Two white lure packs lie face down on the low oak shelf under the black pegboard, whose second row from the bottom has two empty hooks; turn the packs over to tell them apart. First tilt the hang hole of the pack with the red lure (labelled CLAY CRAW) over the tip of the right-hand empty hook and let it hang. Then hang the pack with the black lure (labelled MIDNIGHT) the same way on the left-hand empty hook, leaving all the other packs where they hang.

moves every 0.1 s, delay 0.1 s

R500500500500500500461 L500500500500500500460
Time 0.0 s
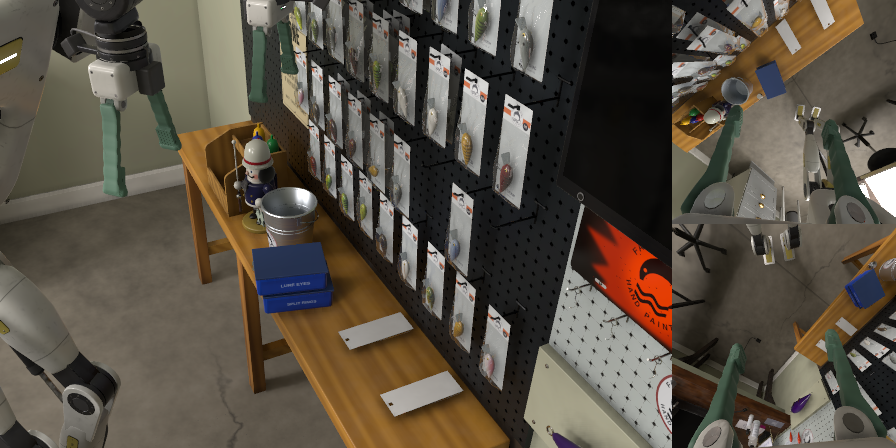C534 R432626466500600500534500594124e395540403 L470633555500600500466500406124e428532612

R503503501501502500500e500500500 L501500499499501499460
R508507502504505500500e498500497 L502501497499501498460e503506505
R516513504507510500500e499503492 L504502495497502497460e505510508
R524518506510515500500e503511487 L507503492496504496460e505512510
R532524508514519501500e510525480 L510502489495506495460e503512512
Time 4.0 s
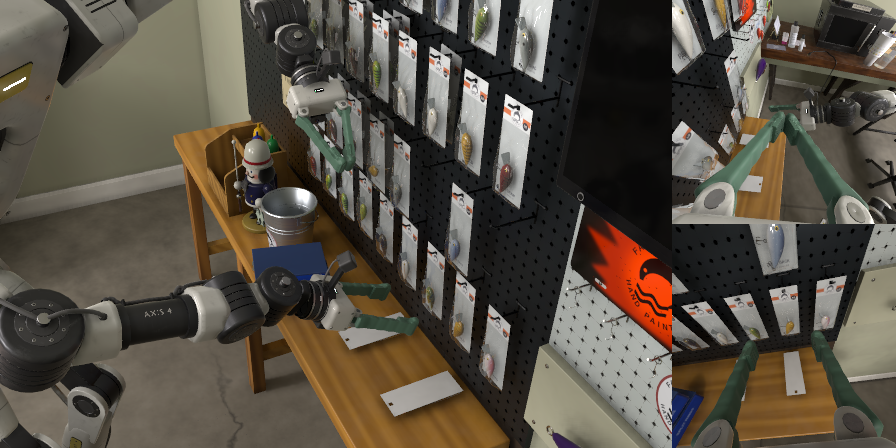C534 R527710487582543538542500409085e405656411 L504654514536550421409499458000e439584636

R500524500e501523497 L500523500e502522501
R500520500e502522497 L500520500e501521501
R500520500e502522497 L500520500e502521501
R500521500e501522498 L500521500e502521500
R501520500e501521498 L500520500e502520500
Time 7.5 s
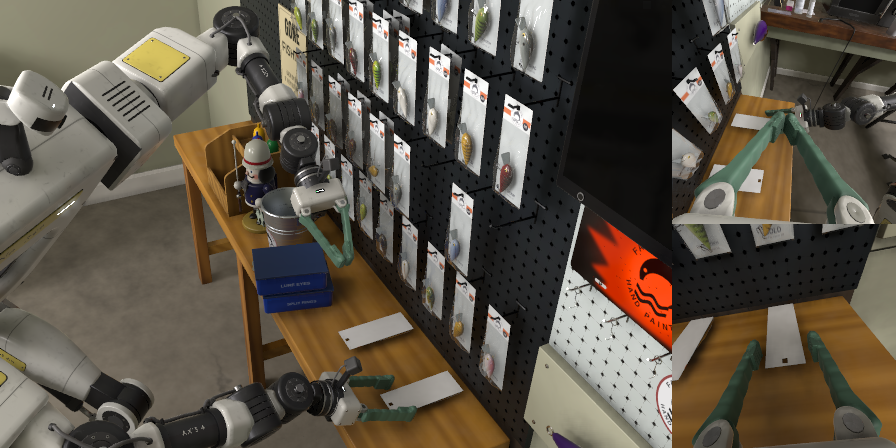C534 R531768488582542538542500409073e412714408 L504705514537550421409500458000e442639638

hold
hold
hold
R500500500501501501481
hold
R500500501500500500500
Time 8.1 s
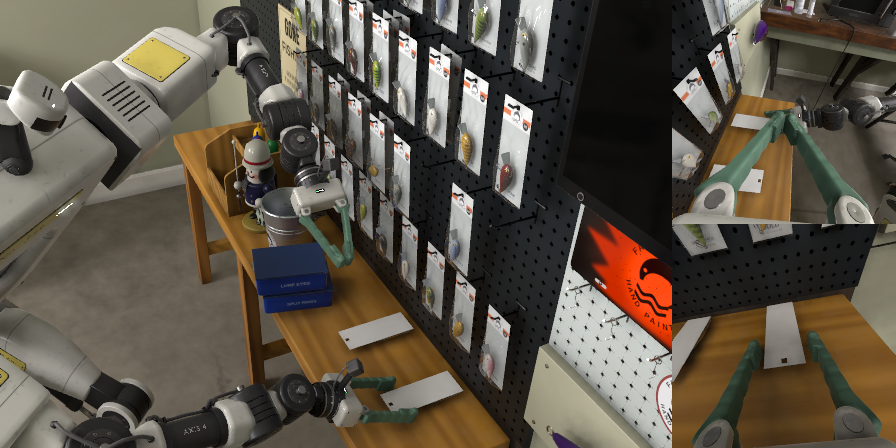C534 R532769488582542538542501409069e412715410 L504705514537550421409500458000e442639638

hold
hold
hold
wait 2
R498494499
R495485498
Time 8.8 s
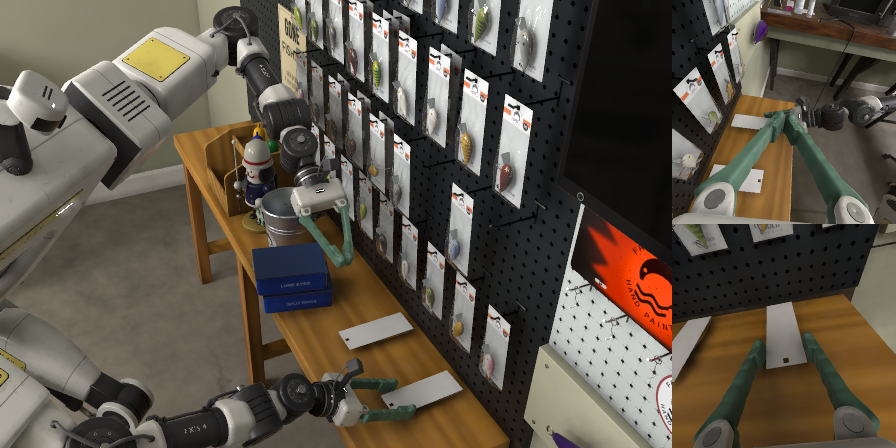C534 R532769488582542538542500409057e412715410 L504705514537550421409500458000e442639638

R490475499
R483468502
R474464508501500499500
R468463514
R465462517501499498500
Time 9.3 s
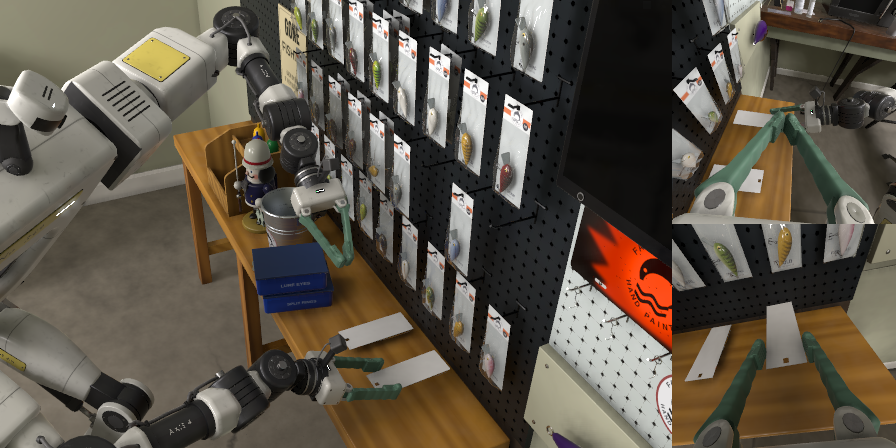C534 R522754490583542538542501409057e411712400 L504705514537550421409500458000e442639638

R464462517
R464462517501500498500
R464462518501500498500
R464462518501500498500
R464462518
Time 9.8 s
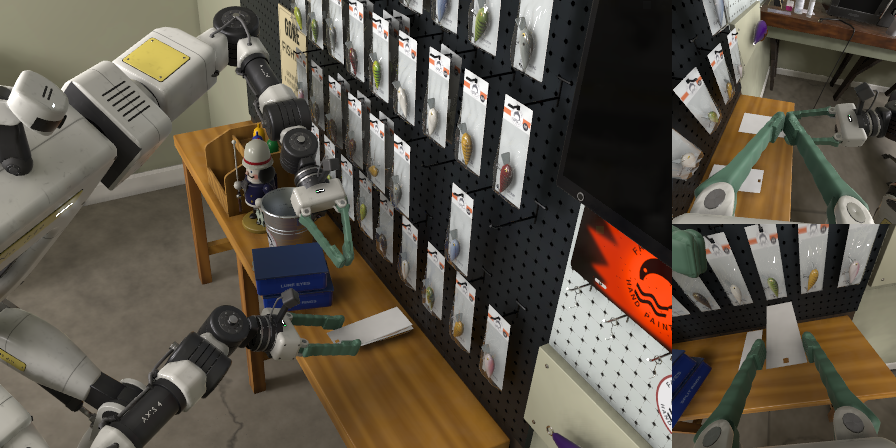C534 R503734499584538539542500409057e409711394 L504705514537550421409500458000e442639638

R465462517501500498500
R466461515501500498500
R471457509502500496500
R477453501502500494500
R486453498503500494500
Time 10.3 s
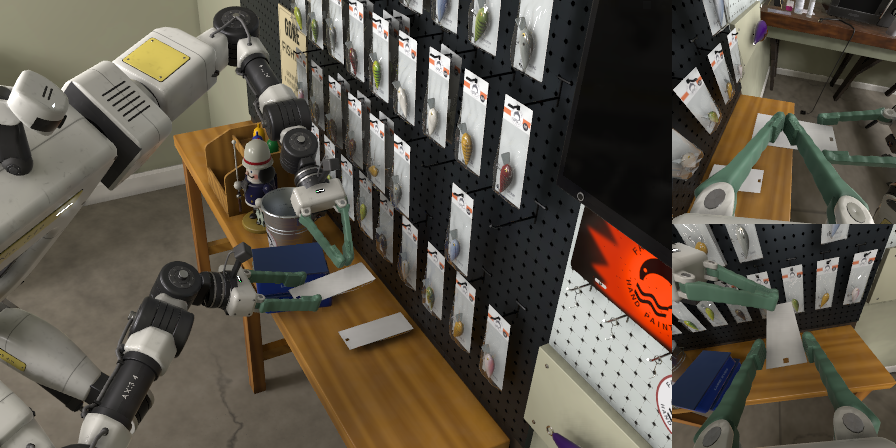C534 R487714505585534540542501409057e410710395 L504705514537550421409500458000e442639638

R495456499503500494500
R504459502503500495500
R511461505502499495500
R516465508502500495500
R519469509502500495500
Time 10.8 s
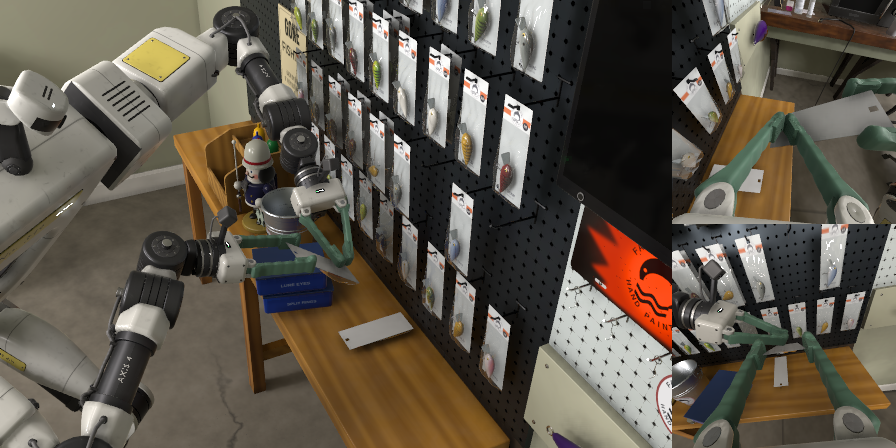C534 R486690506588523541542500409058e413707397 L504705514537550421409500458000e442639638

R518477508502500496500
R514485506502500497500
R507492503501500498500
R503497500
hold
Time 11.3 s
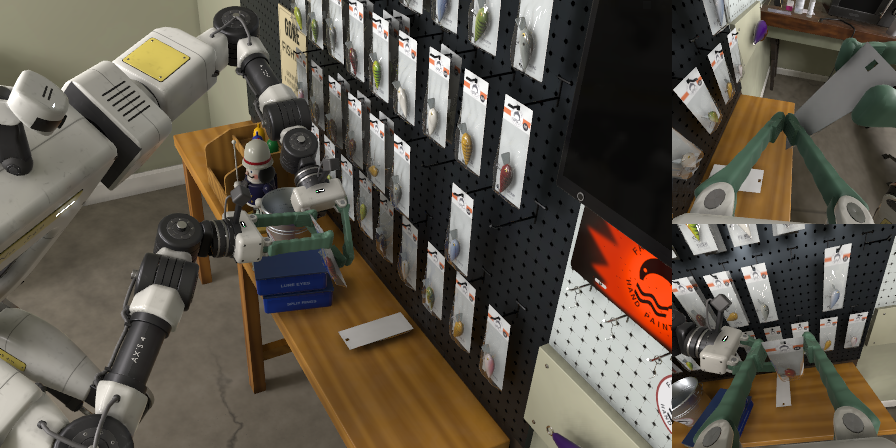C534 R493681509589518542542500409057e418700401 L504705514537550421409500458000e442639638

hold
R504498502
R509495504
R517491504e503500510
R522488500
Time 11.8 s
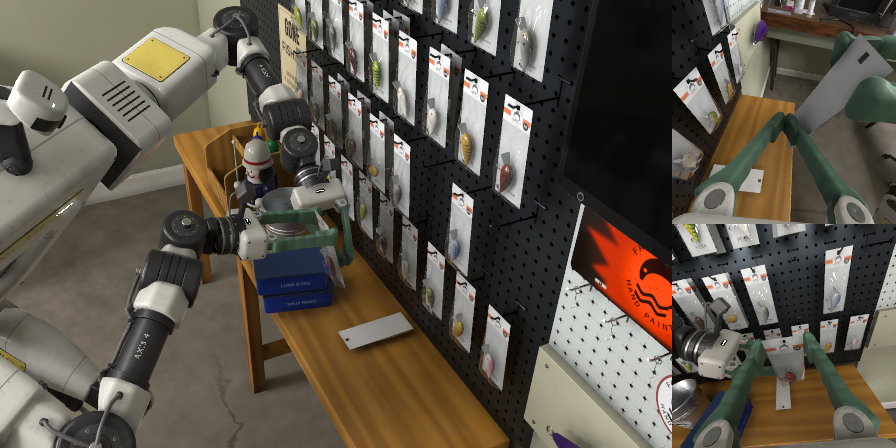C534 R495680510589518542542500409058e418700402 L504705514537550421409500458000e442639638

R522486484
R521484468501500499500
R524484459
R529483458500500500500
R536482463499500501500
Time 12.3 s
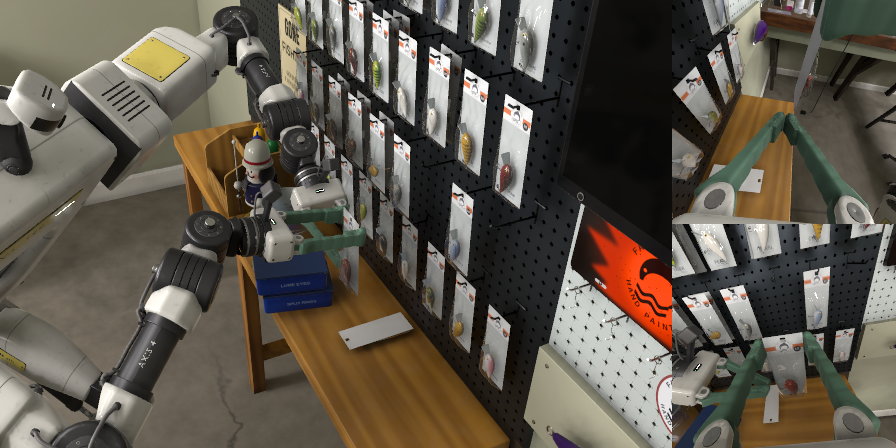C534 R506673500589517542542501409057e418700400 L504705514537550421409500458000e442639638

R542483468499500502500
R544483471
R544482471499501501500e509477501
R544482471499501501500
R543483472499500502500
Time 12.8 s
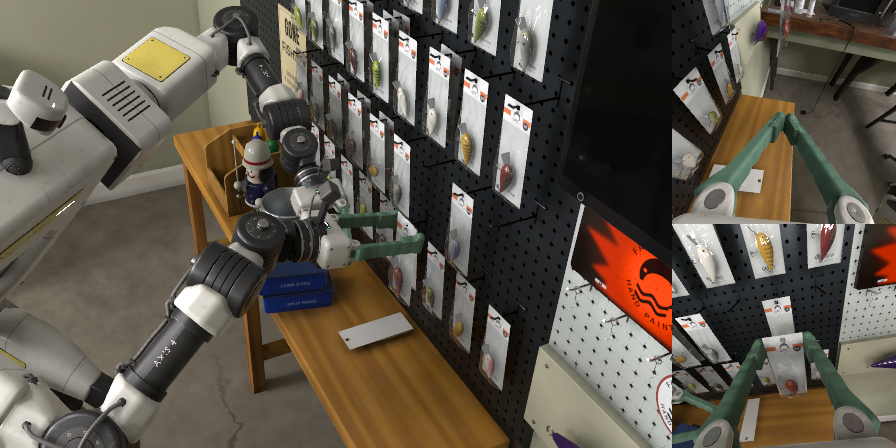C534 R531663481589520542542500409057e421689396 L504705514537550421409500458000e442639638

R540484473
R535486477
R526489483500501500500
R517493489
R508497495499501500500
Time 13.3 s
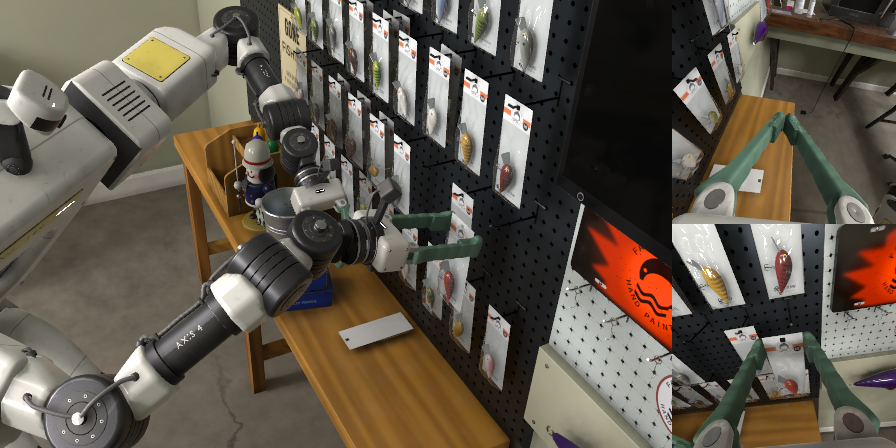C534 R548656470588522542543501410057e425676398 L504705514537550422409500458000e442639638

R503499498
hold
R500500500
hold
R504500501
R509499501
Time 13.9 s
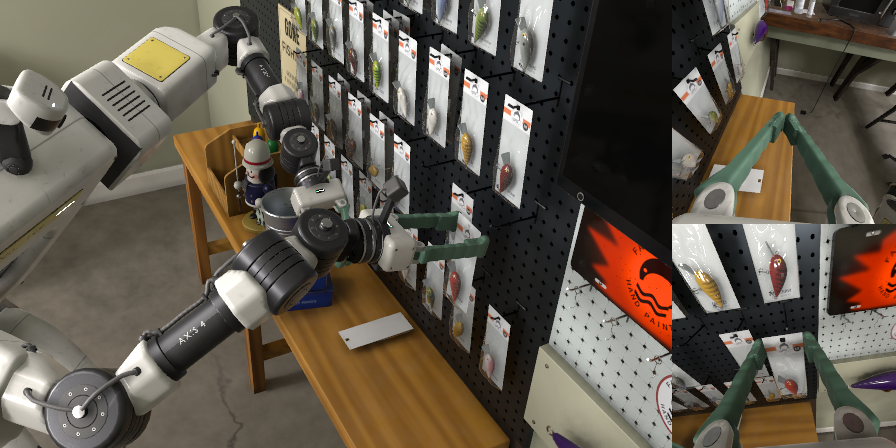C534 R550655468588522541542500409057e426674399 L504705514537550421409500458000e442639638

R513499502
R514499503
R512499502
R509499501500500500500
R506501502
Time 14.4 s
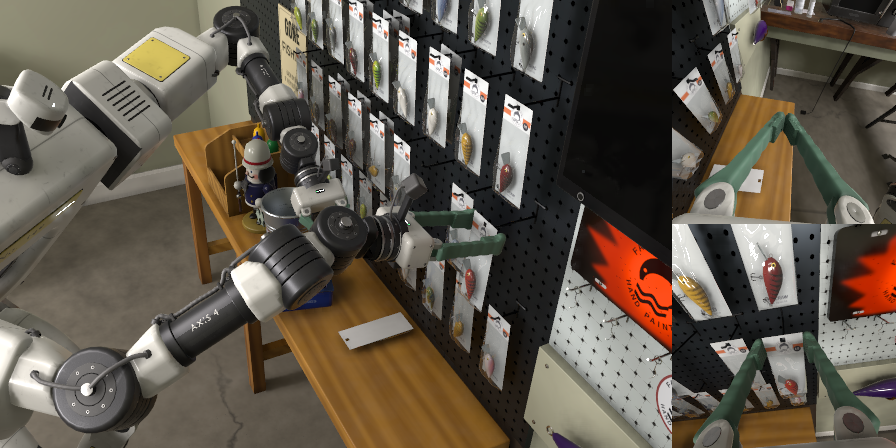C534 R556654469588522541542500409057e427669403 L504705514537550421409500458000e442639638

R505504502
R505505502
R505505502
R505504502
R505504502
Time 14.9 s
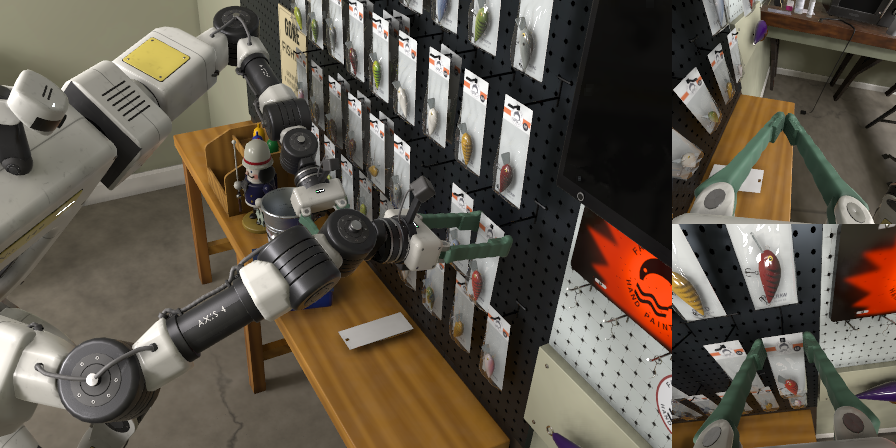C534 R559656470588522541542500409057e428668406 L504705514537550421409500458000e442639638

R505503503
R506502503
R507500503501500498500
R508499504502500497500
R510500505502500495500
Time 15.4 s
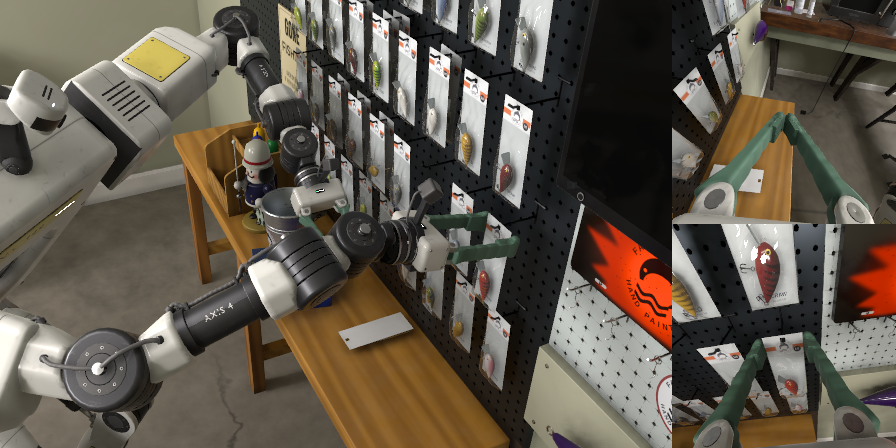C534 R562657472588521541542500409057e429667409 L504705514537550421409500458000e442639638

R511500505502500494500
R509500503502500495500
R506500502502501497500
R503500501501501498500
hold
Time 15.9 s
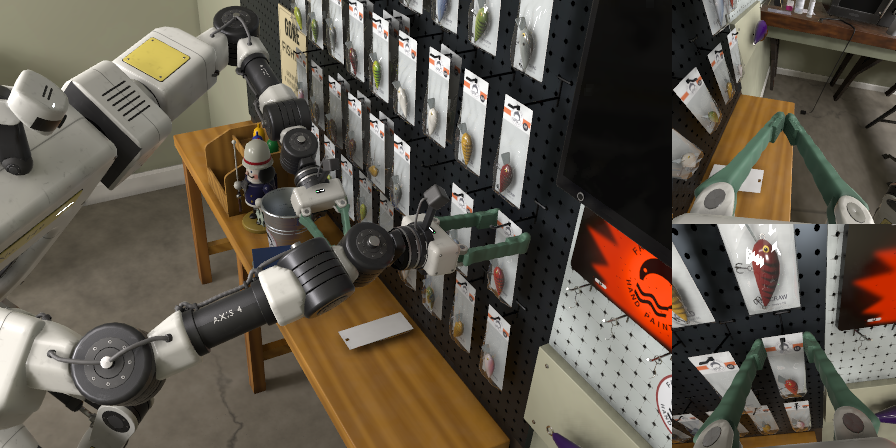C534 R567657474590513542542500409057e429669413 L504705514537550421409500458000e442639638

hold
hold
R500500500500500500517
hold
hold
hold
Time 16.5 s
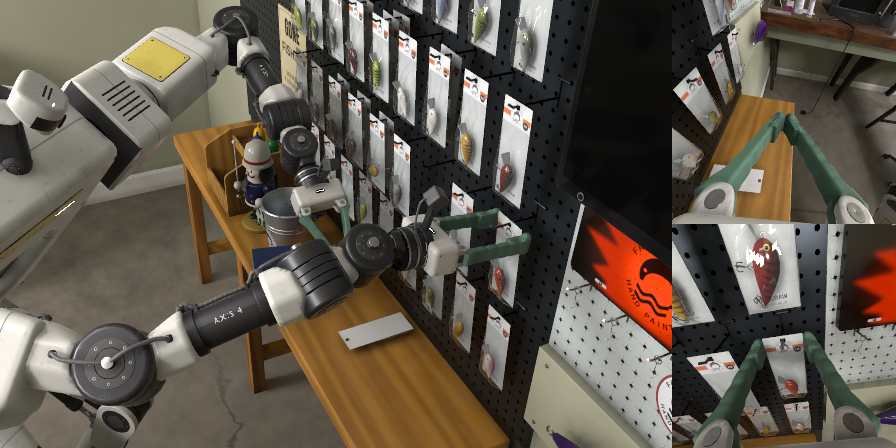C534 R567657474590512542542500409064e429669413 L504705514537550421409500458000e442639638

hold
hold
hold
hold
hold
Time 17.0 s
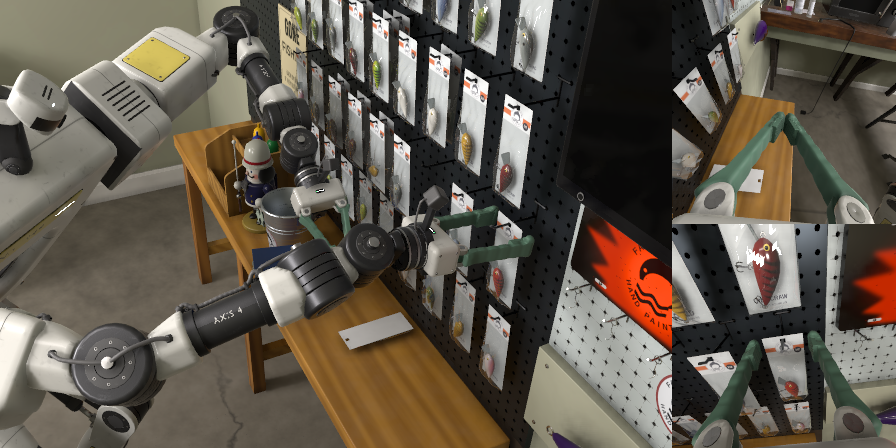C534 R567657474590512542542500409074e429669413 L504705514537550421409500458000e442639638

hold
R499500499
R493500497
R485500494500500500510
R474502490e491524473
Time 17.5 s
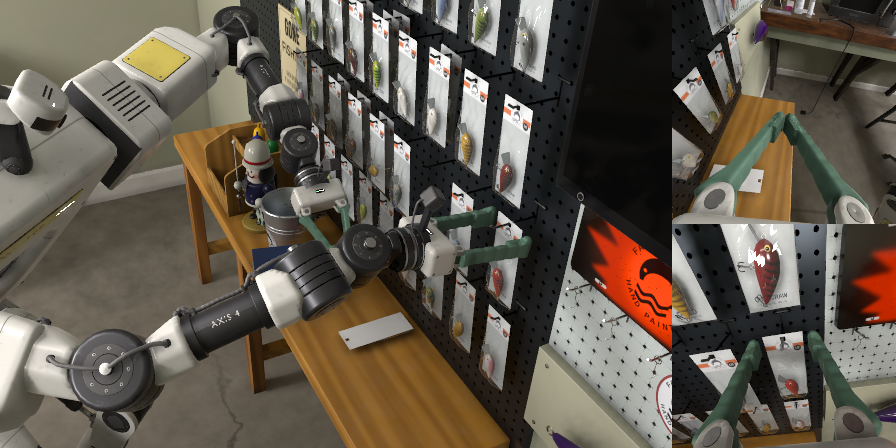C534 R565658473590512541542500409074e429670412 L504705514537550421409500458000e442639638

R465505489e487530468
R458513496500499501500e484535470
R454521506500499502500
R454529515499499502500
R455532520499499502500
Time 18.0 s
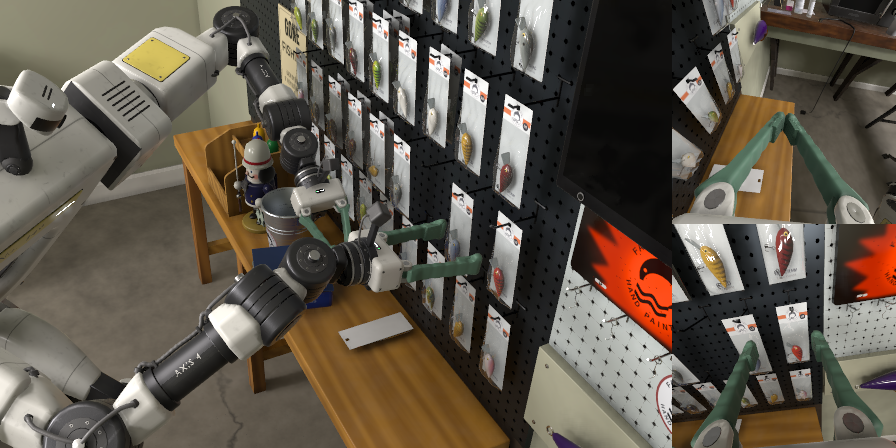C534 R545664472590514542542500409084e422686397 L504705514537550421409500458000e442639638

R457533521499500502500
R457533521499500502500
R457533521499499502500
R457534520499499503500
R457534521
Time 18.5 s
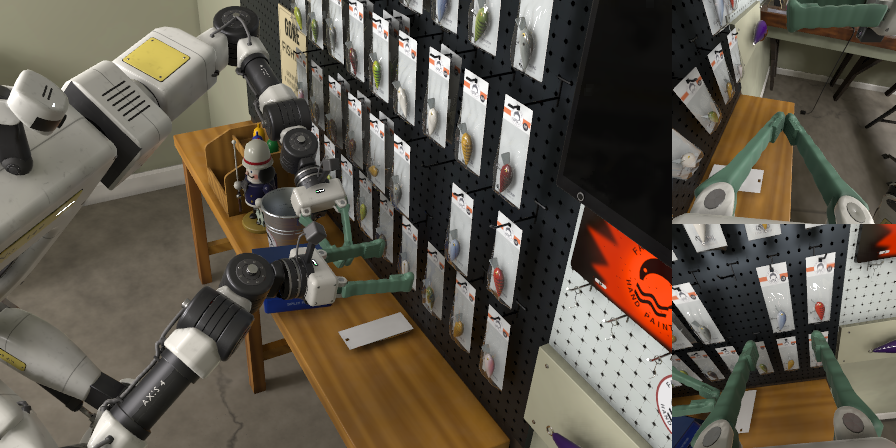C534 R521681482589518541542500409084e413703392 L504705514537550421409500458000e442639638

R459536520499500502500e482528501
R468542515499500503500
R479549510498500505500
R489555505498500505500
R496558502498500505500
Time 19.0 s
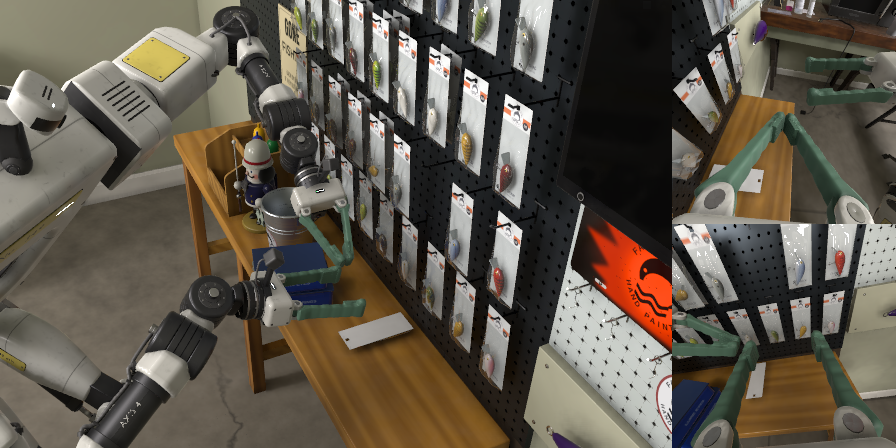C534 R505703489588524541542501409084e404716391 L504705514537550421409500458000e442639638

R499559500497499506500
R500558501497499506500
R500558503497500505500
R499556507498500505500
R497546522498500505500
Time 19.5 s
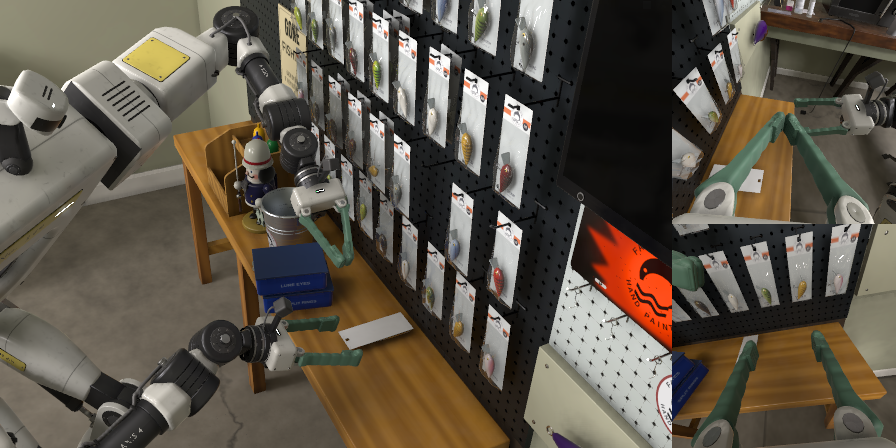C534 R504731490585534540542500409084e398723392 L504705514537550421409500458000e442639638

R496535538498500504500
R494525549
R494520553499501502500
R495518554499501502500
R496519553499500502500
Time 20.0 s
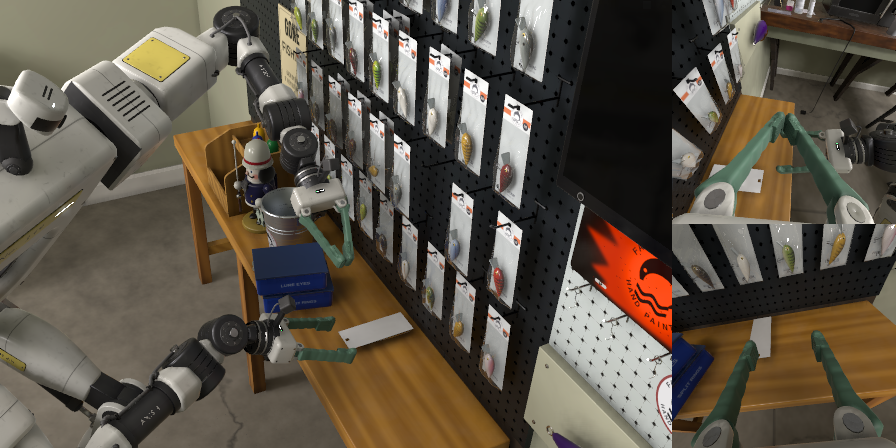C534 R502750510583540539542500409084e400728409 L504705514537550422409500458000e442639638

R503522544499500502500e504501545
R511524534
R513522521
R512516511
R507508503
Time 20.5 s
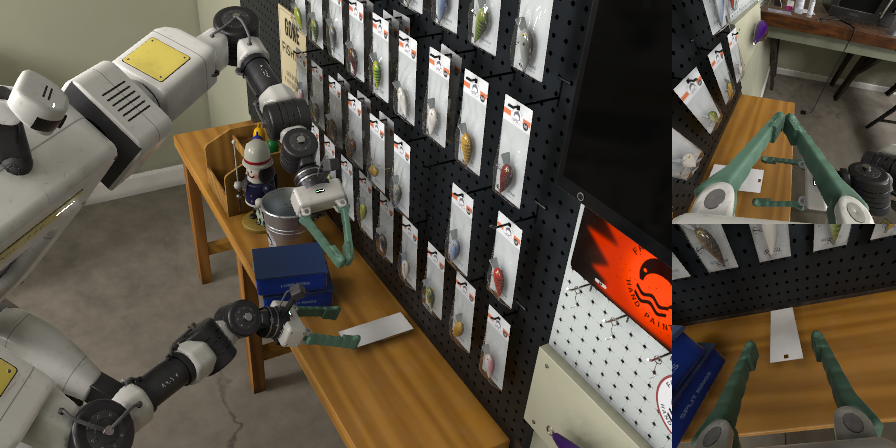C534 R505762531582542538542500409084e403727431 L504705514537550422409500458000e442639638

R503502501
hold
hold
R503503501
R506507502500500500488
